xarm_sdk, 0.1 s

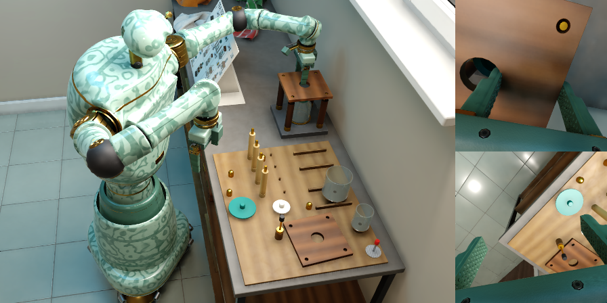R 430 -180 338, 0 0 -100, 0 100 0, 110. L 509 501 190, 0 -1 -100, -57 82 -1, 64. Base. Camera 860 -1058 1314, -27 66 -70, 91 41 3
right.set_servo_cartesian([430.4, -179.8, 338.3, -179.8, 0.3, -180.0])
right.set_gripper_position(850)
left.set_servo_cartesian([508.7, 501.1, 190.5, -179.7, -0.4, -145.5])
left.set_gripper_position(491)
base.move(0.0, 0.0, 0.0)

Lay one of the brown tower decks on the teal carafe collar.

right.set_servo_cartesian([430.2, -180.1, 338.3, -179.8, 0.3, -180.0])
left.set_servo_cartesian([508.6, 500.6, 185.9, -179.4, -0.3, -145.5])
left.set_gripper_position(404)
base.move(-0.1, 0.2, 0.0)
